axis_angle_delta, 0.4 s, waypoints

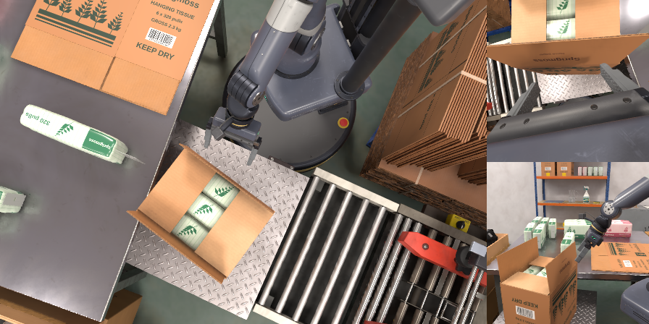R 340 235 1001, 36 39 -84, 74 -68 0, 110. Camera 374 433 2181, -5 -13 -99, -94 34 0

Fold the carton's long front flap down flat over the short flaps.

position: 0.0 -0.1 -0.1
